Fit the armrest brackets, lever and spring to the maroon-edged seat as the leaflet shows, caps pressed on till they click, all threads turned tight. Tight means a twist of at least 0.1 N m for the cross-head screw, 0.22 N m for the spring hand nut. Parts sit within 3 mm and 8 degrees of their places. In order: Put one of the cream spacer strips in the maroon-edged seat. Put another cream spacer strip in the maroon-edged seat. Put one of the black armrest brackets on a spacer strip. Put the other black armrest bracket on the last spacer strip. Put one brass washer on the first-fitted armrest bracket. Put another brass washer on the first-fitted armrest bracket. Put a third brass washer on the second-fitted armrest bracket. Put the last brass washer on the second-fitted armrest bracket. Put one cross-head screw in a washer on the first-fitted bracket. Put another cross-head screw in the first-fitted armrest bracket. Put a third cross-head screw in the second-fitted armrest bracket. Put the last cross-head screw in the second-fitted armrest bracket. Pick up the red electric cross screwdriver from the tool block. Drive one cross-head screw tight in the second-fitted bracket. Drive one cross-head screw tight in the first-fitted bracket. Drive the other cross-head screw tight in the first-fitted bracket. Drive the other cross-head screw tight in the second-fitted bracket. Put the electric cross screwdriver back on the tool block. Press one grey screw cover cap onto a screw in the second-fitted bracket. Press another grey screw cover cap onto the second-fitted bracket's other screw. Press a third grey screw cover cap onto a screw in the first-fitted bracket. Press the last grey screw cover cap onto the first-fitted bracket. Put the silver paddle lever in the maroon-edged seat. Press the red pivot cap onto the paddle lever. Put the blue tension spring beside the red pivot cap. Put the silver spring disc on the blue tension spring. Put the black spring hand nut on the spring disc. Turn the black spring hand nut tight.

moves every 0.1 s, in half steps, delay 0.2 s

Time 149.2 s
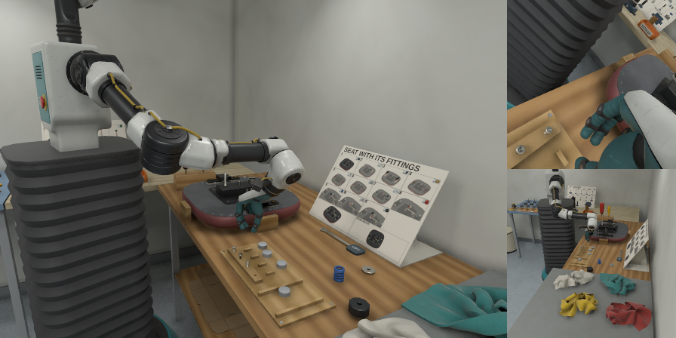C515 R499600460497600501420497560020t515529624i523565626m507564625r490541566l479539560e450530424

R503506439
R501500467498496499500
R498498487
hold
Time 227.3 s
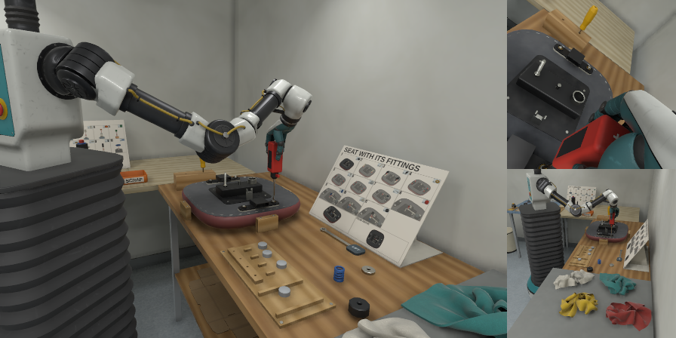C515 R520559526498600500459500591036t516522624i521572625m504573625r487565621l473568609e476535457

hold
hold
R496502499t501533489r501499500
hold
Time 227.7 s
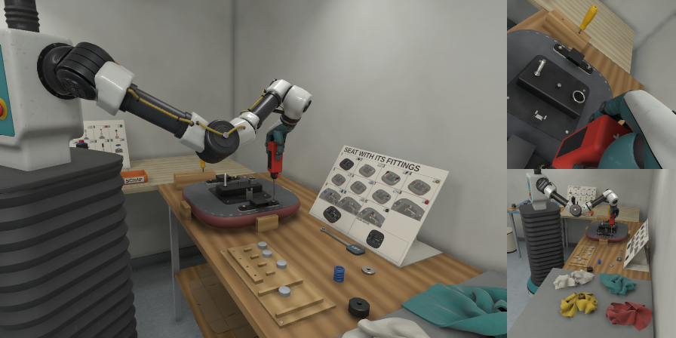C515 R520559526498600500459499591036t516522624i521572625m504573625r487565621l473568609e476535457

hold
R498504499
R496504499500502500500
R496502499
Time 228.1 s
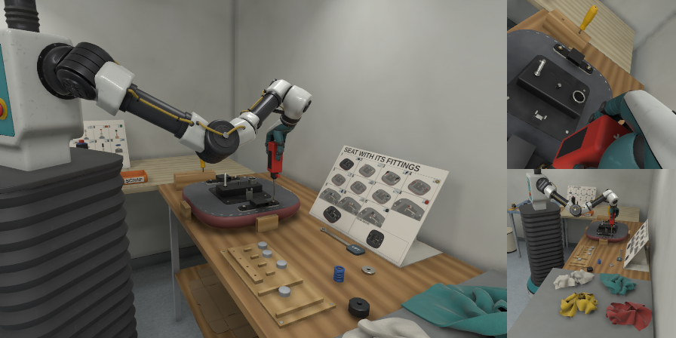C515 R520559526498600500459500591036t515522624i521572625m504573625r487566622l473568609e476535457

hold
hold
hold
hold
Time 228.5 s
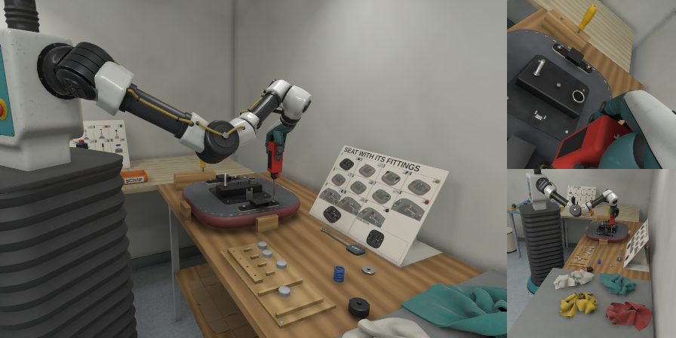C515 R520559526498600500459499591036t515522624i521572625m504573625r487566622l473568609e476535456

R496504499
hold
R496502499t506534489r501497499
R498494499500500500500
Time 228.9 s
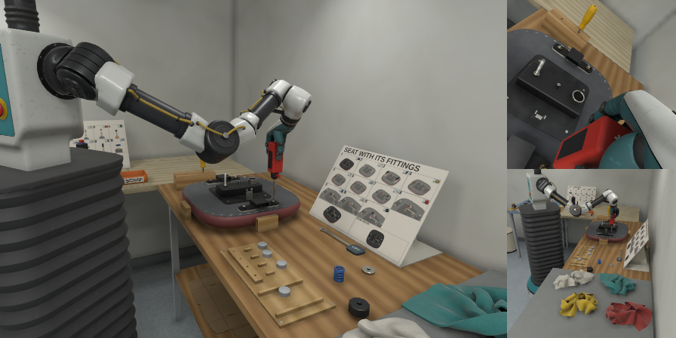C515 R520559526498600500459499591036t512521624i521571625m504573625r487566622l473568609e476535456

Rt510535488r501495499
hold
Rt513536488i498483494
hold
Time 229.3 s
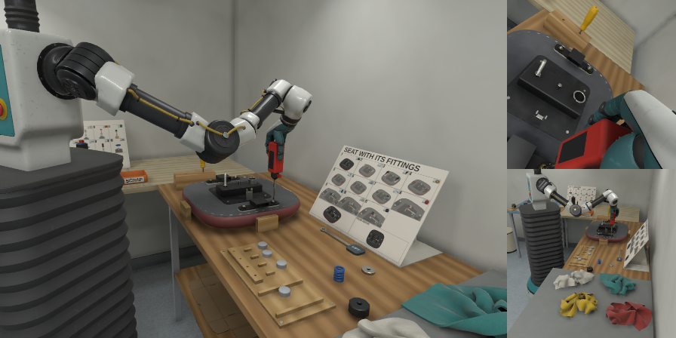C515 R520559526498600500458499591036t508520624i522569625m505573625r487567622l473568609e476535457

Rt515536488i498483495r501496499
hold
R496494501501498498500t513536488r501500500
R496494499501490498500
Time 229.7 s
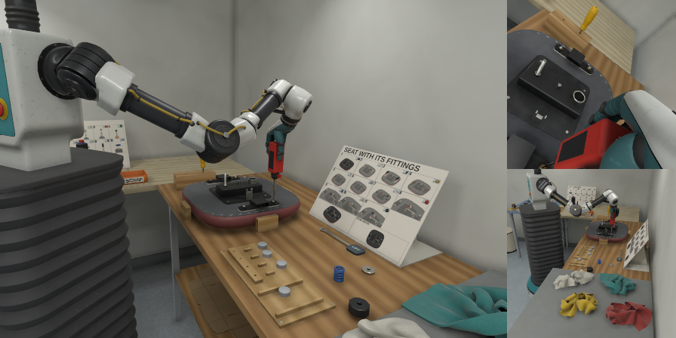C515 R520559526498600500458499591036t512520624i521570625m505573625r487565622l473568609e476535457

R496490499500484500500
R496488499500482500500t507535488i499479494r501502500
R496480499500486500500
R496470499
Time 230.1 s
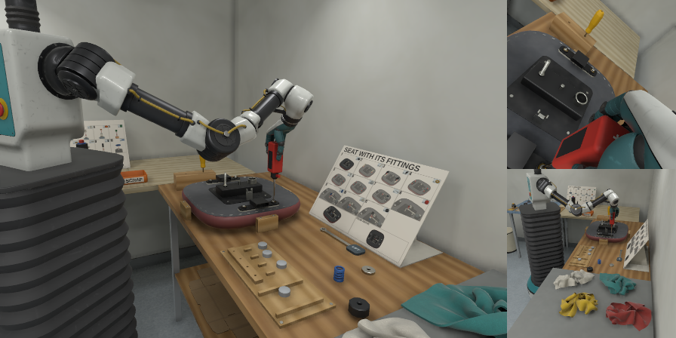C515 R520559526498600499451500587036t518522624i520572626m504573625r488564622l473568609e476533460

R496460499t502533488i500477493
R496458499
R497466497
R496480499
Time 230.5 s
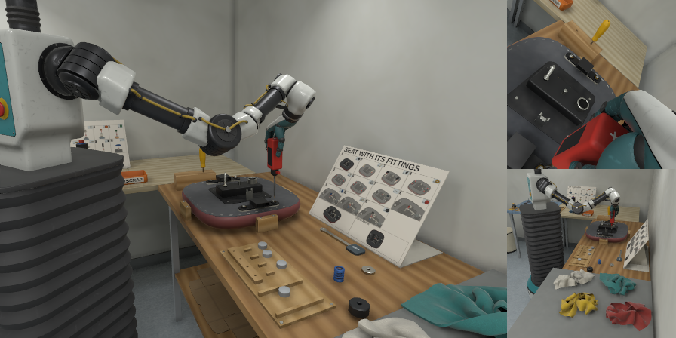C515 R520554526498600500447500585036t520522624i521573626m504573625r488564621l473568609e477530462

R496492499t500533488m500487495r500502501
hold
hold
Rt500533489r501503501
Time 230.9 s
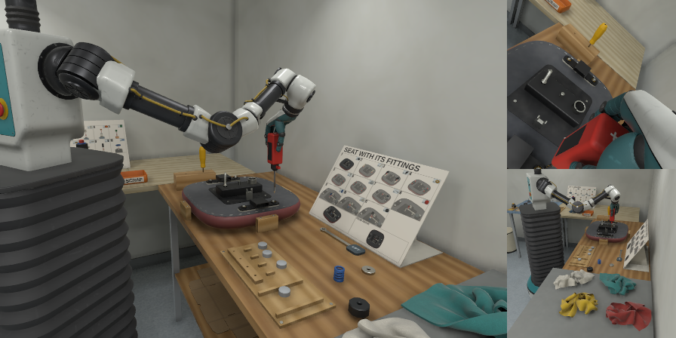C515 R520551526498600499447500585036t519522624i521573626m504573625r488564621l473568609e477530462

hold
hold
R494494498
hold
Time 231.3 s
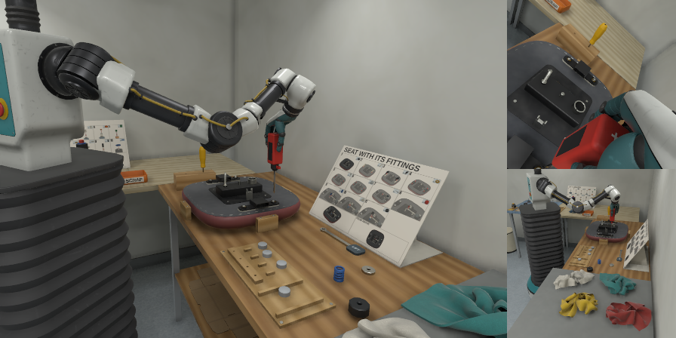C515 R520551526498600499447500585036t517522624i521573626m504573625r488565622l473568609e477530462

hold
R496492501t500533488r500503500
R491490514500502500500
R483486534500506500500
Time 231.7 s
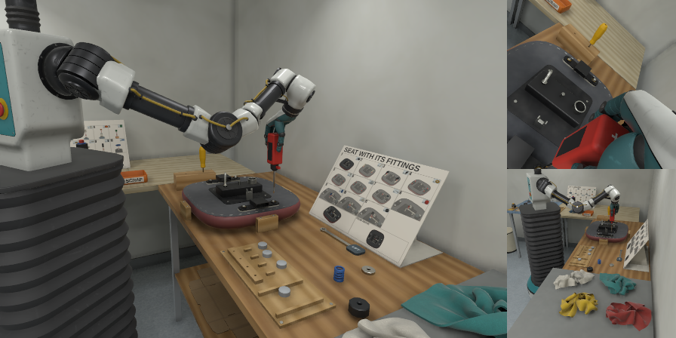C515 R520551526498600499447500585036t517522624i521572626m504573625r488565622l473568609e477530462

R473482564501512498500r501498500
R463476591501516498500
R456474605500518500500
R454472609500518500500r501502500
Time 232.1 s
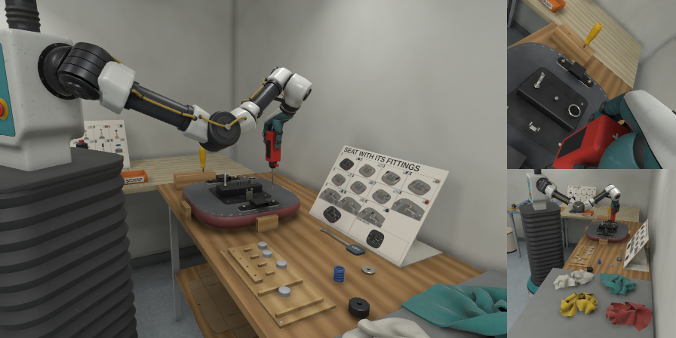C515 R517550535498600500452500588036t515522624i521572626m504573625r487565622l473568609e473529472

R455472607501518498500
R460472600501518498500
R468478578501514498500r501499500
R477482551501510498500
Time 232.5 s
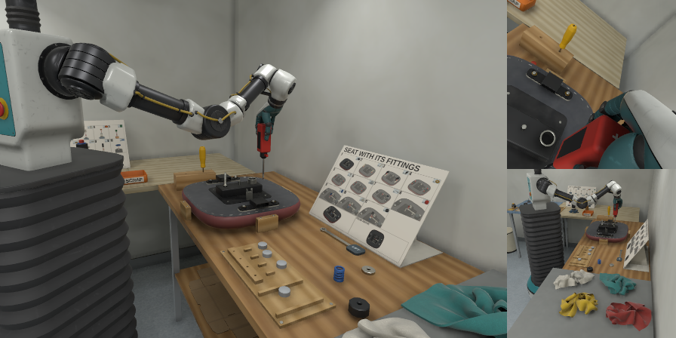C515 R508545557498600499463500593036t515522624i521572626m504573625r488565622l473568609e464523489

R487488523
hold
R496494499
Rr501501500
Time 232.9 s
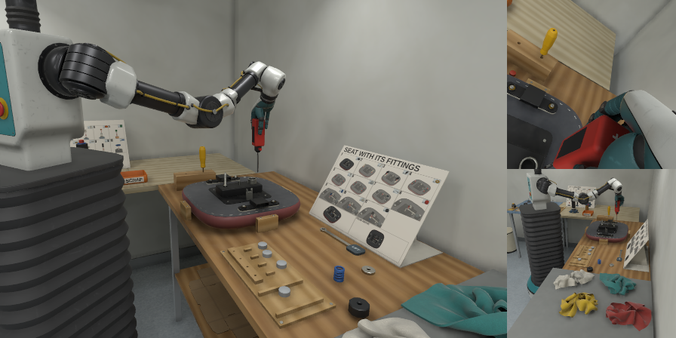C515 R505543567498600499469500595036t515522624i521572626m504573625r488565622l473568609e461519494

hold
hold
Rt503533488r501499500 B501501501
B506506509
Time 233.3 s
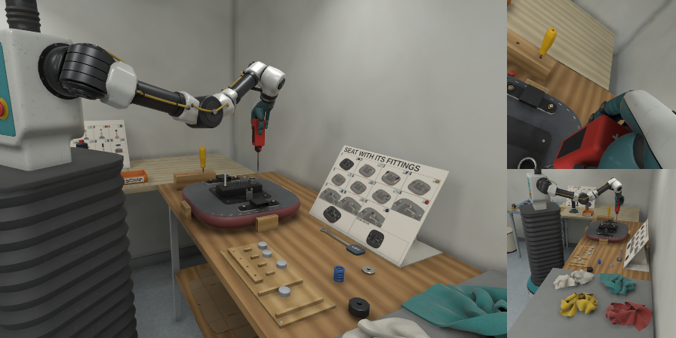C515 R505543567499600500469500595036t515522624i521572626m504573625r488565622l473568609e461519494

B516515523
Rr501501500 B524523535
B528526539
B525524535
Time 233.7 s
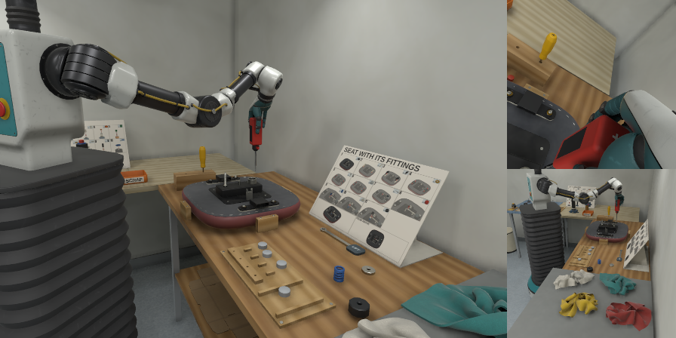C515 R498543577498600500465499594036t515521624i521572626m504573625r488565622l473568609e455519508

B517516523
Rr501499500
hold
hold
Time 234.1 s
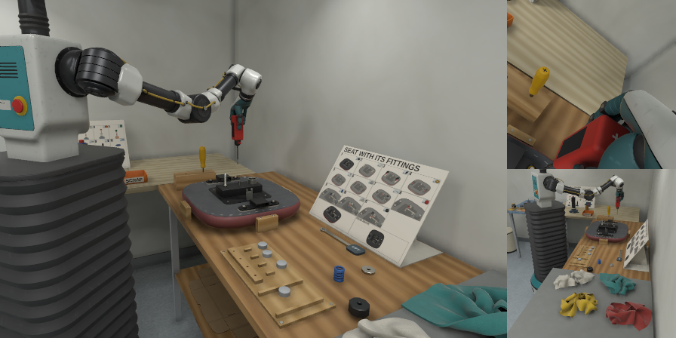C515 R481544605499600498456501590036t515522624i521572626m504573625r488565622l473568609e449520524

Rr501501500
hold
hold
hold
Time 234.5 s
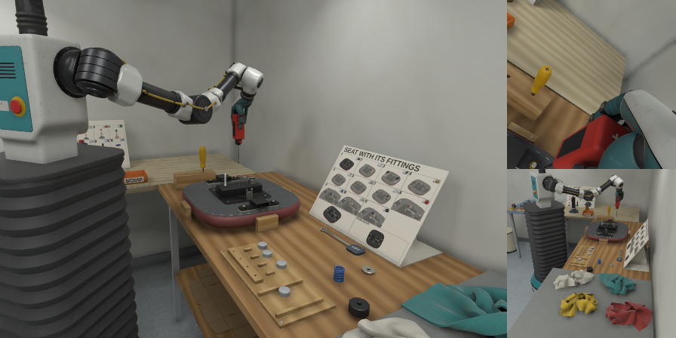C515 R484543600498600500457500590036t515522624i521572626m504573625r488565622l473568609e449519523

hold
Rr501500500
hold
hold
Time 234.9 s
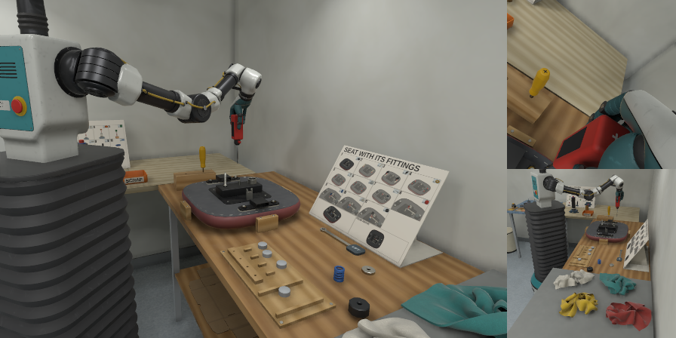C515 R483543602499600499457500590036t515522624i521572626m504573625r488565622l473568609e449520523

R494510500
R492526499500498500500
R492536497
R492530497500498500500
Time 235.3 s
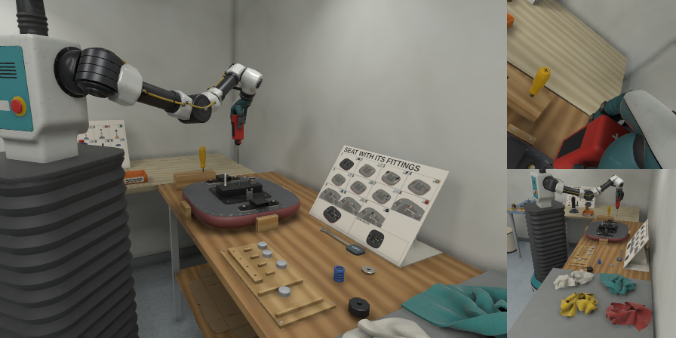C515 R483545602499600499457500590036t515522624i521572626m504573625r488565622l473568609e448521523

R494518498
hold
hold
hold
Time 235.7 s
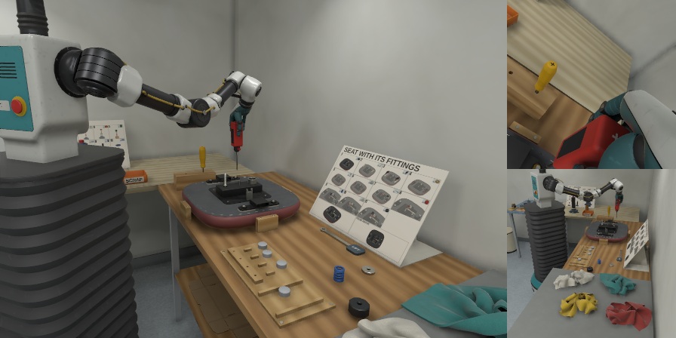C515 R482551602498600499455500590036t515522624i521572626m504573625r488565622l473568609e448523522

R493506495
R491518497501500503500
R491524497
R494516498
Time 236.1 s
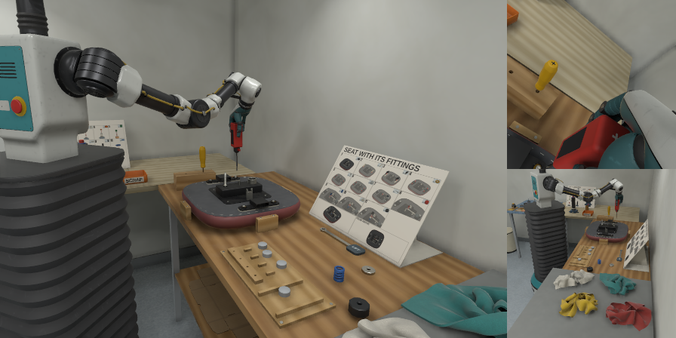C515 R481554602498600499455500590036t515522624i521572626m504573625r488565622l473568609e448525522

R495508496
hold
hold
hold
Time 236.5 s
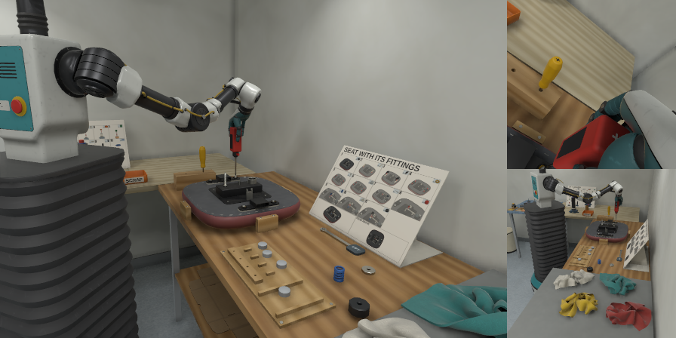C515 R481557602497600500455499590036t515522624i521572626m504573625r488565622l473568609e447527521

R497498497
R497506497
R495512496
R495512496
R497514497
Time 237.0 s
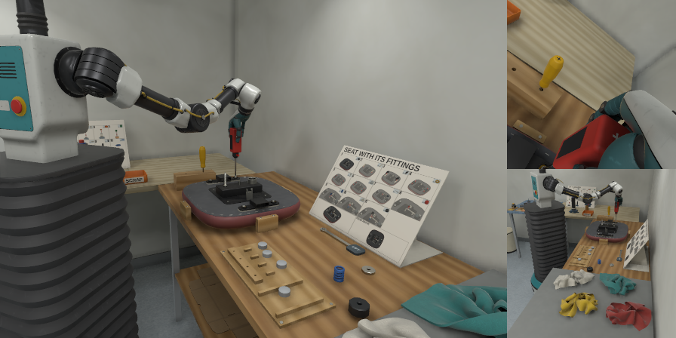C515 R481558601497600500456499590036t515522624i521572626m504573625r488565621l473568609e447527521

hold
hold
hold
R495512496497502501500
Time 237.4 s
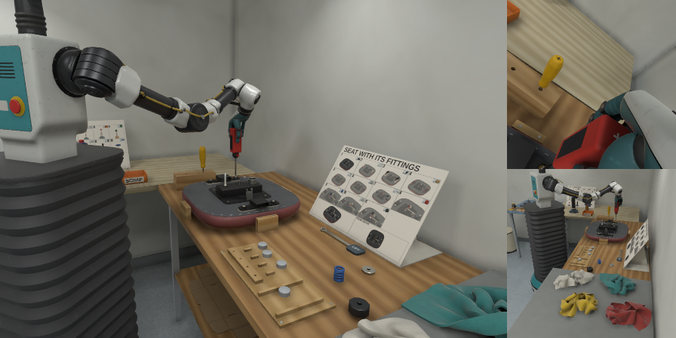C515 R481558601498600500456499590036t515521624i521572625m504573625r488565621l473568609e447527521

hold
hold
hold
hold
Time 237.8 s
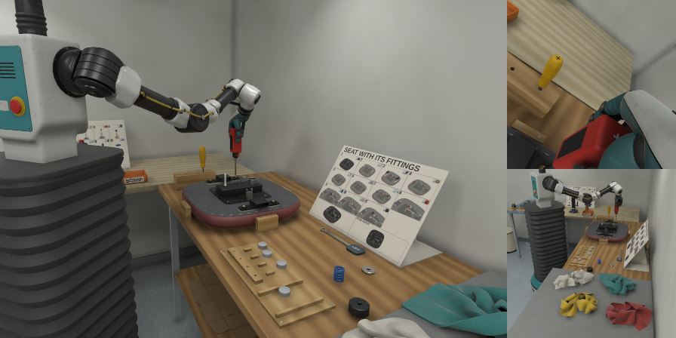C515 R481558601497600500456499590036t515521624i521572625m504573625r488565621l473568609e447527521

hold
R495512496
hold
hold
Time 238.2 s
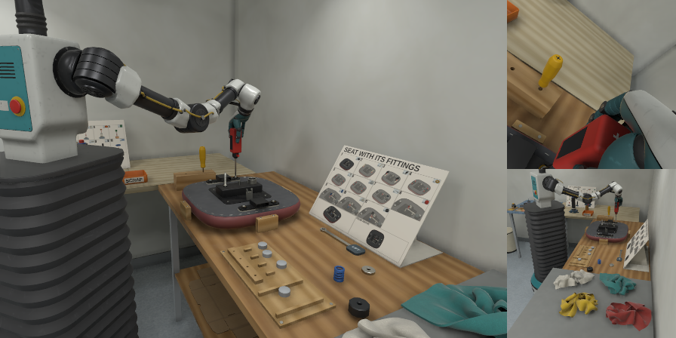C515 R481558602497600500456499590036t515521624i521572625m504573625r488565621l473568609e447527521

hold
R497512497498502499500
hold
hold
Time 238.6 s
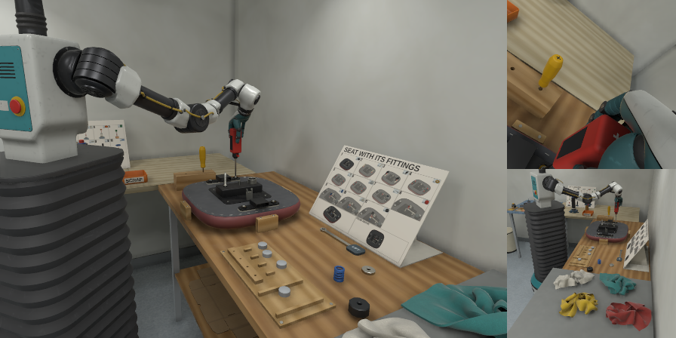C515 R481559602498600500457499590036t515521624i521572625m504573625r488565621l473568609e447527521

hold
hold
hold
R495508496
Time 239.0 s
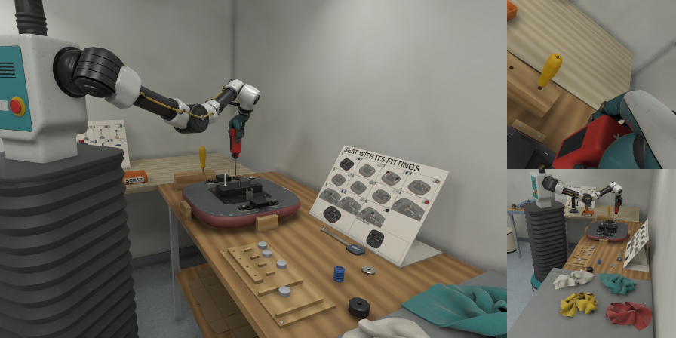C515 R481559602498600500457499590036t515521624i521572625m504573625r488565621l473568609e447528521

hold
R495506496
hold
hold
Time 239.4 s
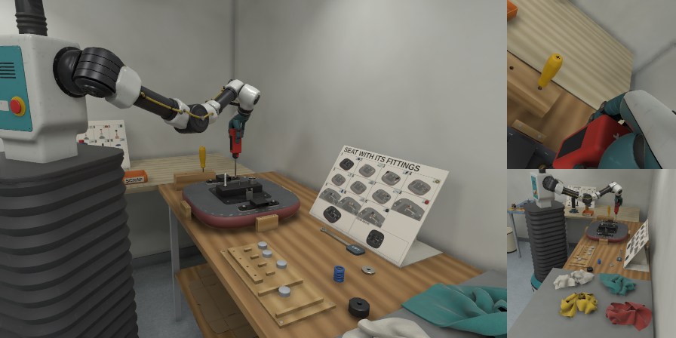C515 R481559602498600500457499590036t515521624i521572625m504573625r488565621l473568609e447528521

hold
hold
hold
hold
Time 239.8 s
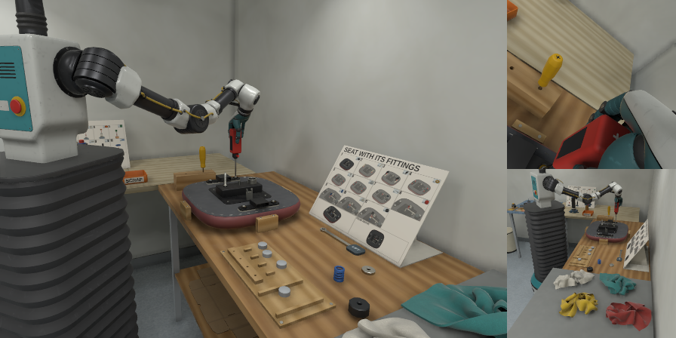C515 R481559602498600500457499590036t515521624i521572625m504573625r488565621l473568609e447528520

R498506495499502502500
hold
hold
hold
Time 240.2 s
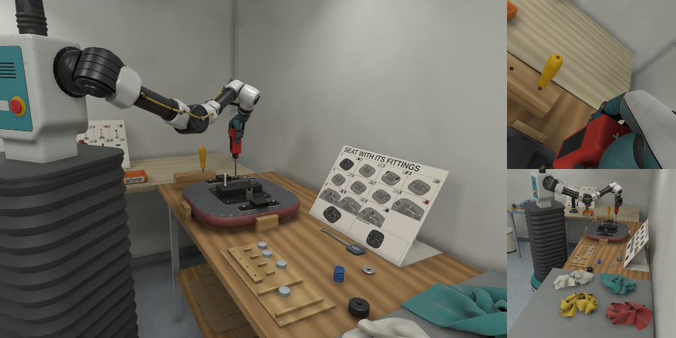C515 R481559601497600500458499591036t515521624i521572625m504573625r488565621l473568609e447528520

hold
hold
hold
R497506497498502499500
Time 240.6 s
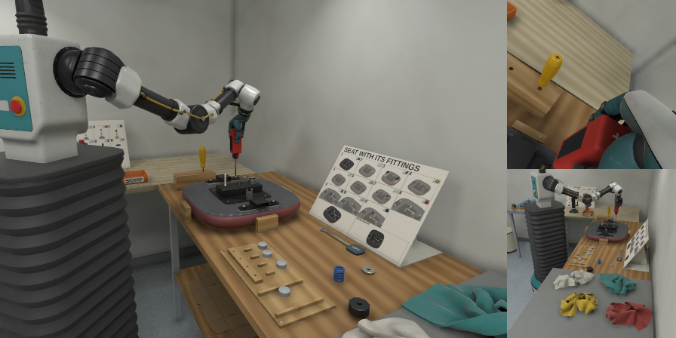C515 R481559601497600500458499591036t515521624i521572625m504573625r488565621l473568609e447528520

hold
hold
hold
hold
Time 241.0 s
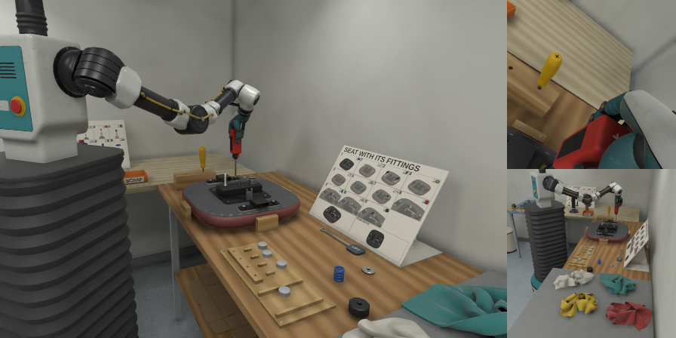C515 R481559601497600500459499591036t515521624i521572625m504573625r488565621l473568609e447529520

hold
hold
Rt505534489m500487496r501499500
R497506497
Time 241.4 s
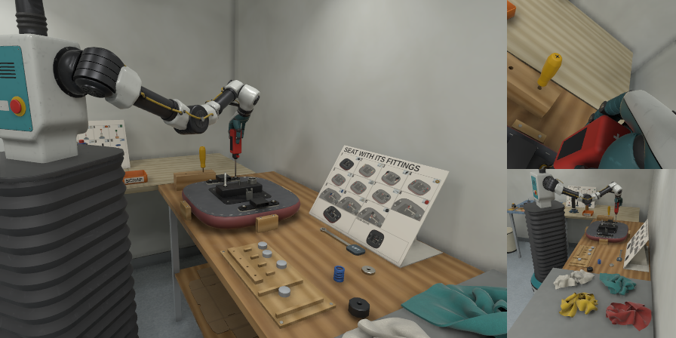C515 R481559601497600500458499591036t513521624i521571625m504573625r488566622l473568609e447529520

hold
R496494499500500500500t507534488
hold
Rt510535489i498480494r501497500
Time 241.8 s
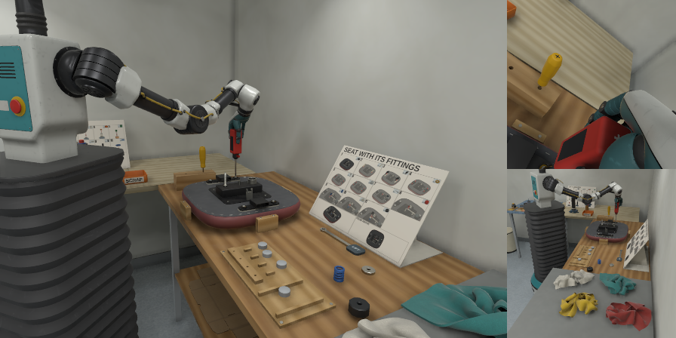C515 R481559601498600500458499591036t511521624i521570625m505573625r488566622l473568609e447528520

hold
hold
Rt510535488r500501500
Rr500503500
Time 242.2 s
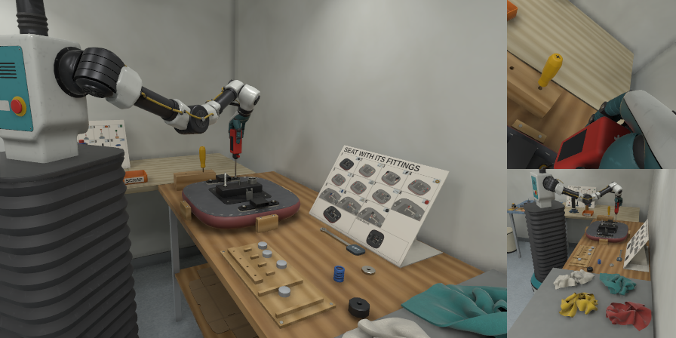C515 R481559602497600500458499591036t513521624i520571625m505573625r488566622l473568609e447528520

hold
R497494497500494500500t510535488r501499500
R499492497500486500500r501497500
R498490499500482500500
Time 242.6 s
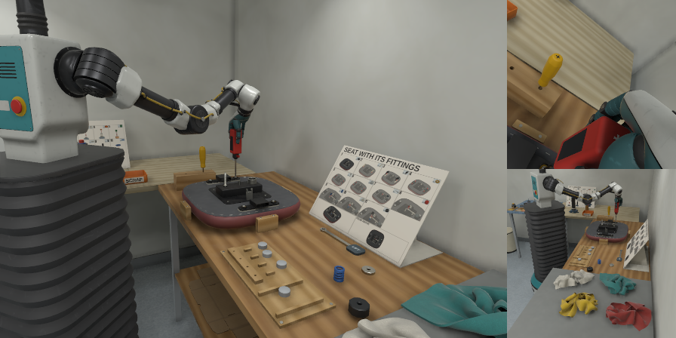C515 R481559601497600499456499590036t514521624i520571625m504573625r487566622l473568609e447528520

R498484499500484500500r500503501
R497476497503490499500t506535488r500506501
R497464497503496499500
R495452496t503534488i500478493r500505501
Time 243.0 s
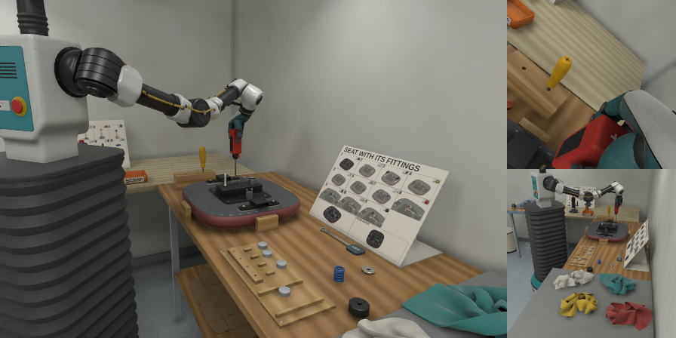C515 R481559602497600499446500584036t518521624i520572626m504572625r487564622l473568609e448523522

R492458497t500533488r501498499
R482472502m501490497r500493498
R465486509
R435492515500498500500t498534488
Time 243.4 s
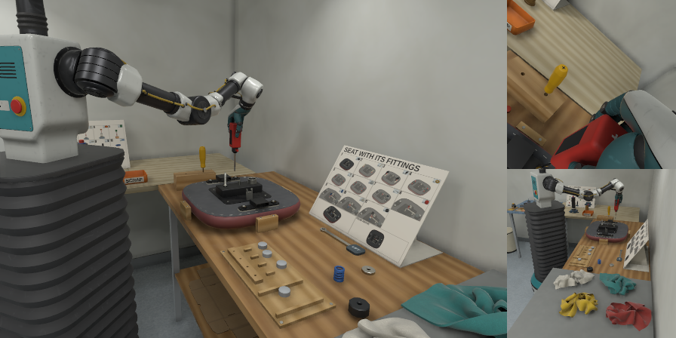C515 R480551602498600500446499584035t520521624i520572625m504571625r488566622l473568609e448521523

R412490521500496500500r500499500
R393488525500494500500
R389488526498494499500
R389490526498494499500t498534488
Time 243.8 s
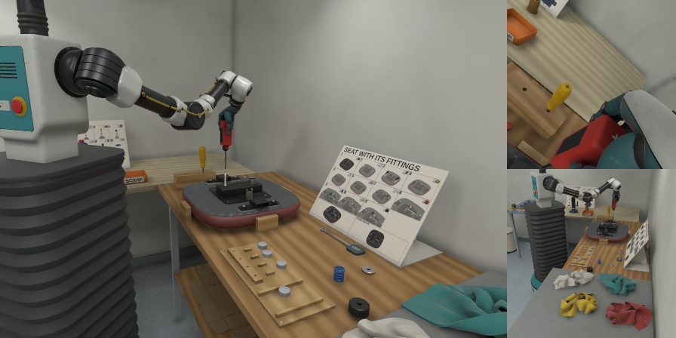C515 R464550606498600500444499583036t519521624i520572625m504572625r487566622l473568609e440527526

R391490526500496500500
R392492527500496500500
R393496525500494500500t498534488m500489496r501497499
R398510525
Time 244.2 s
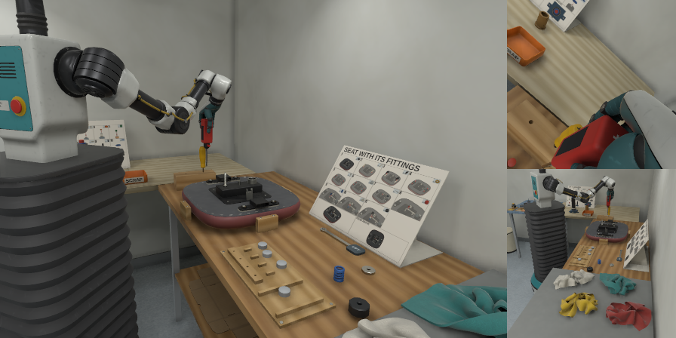C515 R442549612498600499441500581036t518521624i520572625m504572625r487567622l473568609e426530530

R405522523500496500500
R428522517r501495498
R452512510502498501500
R475502504
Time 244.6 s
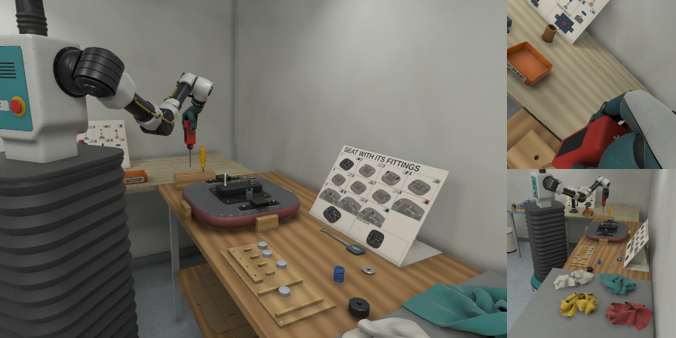C515 R424553617498600498439500579036t516521624i520572625m504572625r487567622l473568609e413532532

hold
Rt498534488
hold
hold
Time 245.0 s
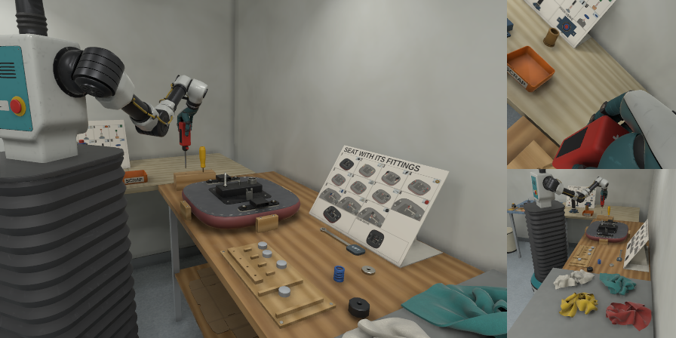C515 R421554618497600499439499579036t516521624i520572625m504572625r487567622l473568609e412532532

R496506499
R496518499501500498500
R495526496
R495526496501500498500
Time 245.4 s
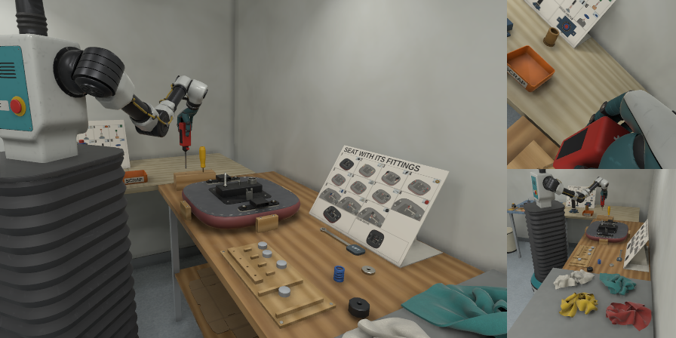C515 R421557618498600499439499579036t514521624i520571625m504572625r487568622l473568609e411533532

R497526497
R496528499
R498536499
R496544499
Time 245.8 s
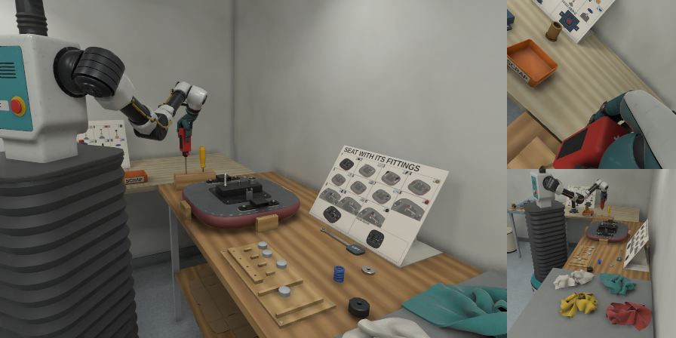C515 R421563618499600499439500579036t514521624i520571625m504572625r487568622l473568609e411536530

R498544499
R498542499
R498530499503500499500
R497520497t502534489i500480494
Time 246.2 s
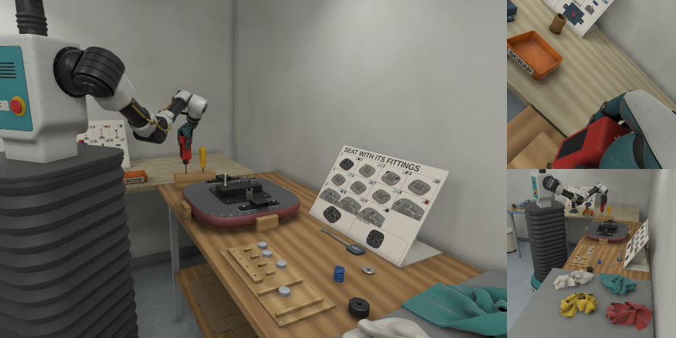C515 R421573618499600499439500579036t514521624i520571625m504572625r487568622l473568609e410538529

R496506499
hold
hold
hold
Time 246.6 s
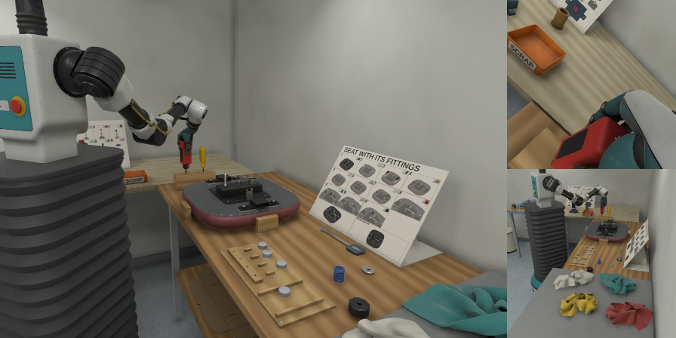C515 R421576618499600500439500579036t514521624i520571625m504572625r487568622l473568609e410540528

hold
hold
R498494499
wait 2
Rt500518496i500490498m500494498r500498499
Rt499500500i500499500m500499500r500499500
Rt500498500i500502500m500502500r500502500l500502500
R498496499t500497500i500504500m500504500r500504500l500505500
Rt500491500i500511500m500511500r500513500l500516500
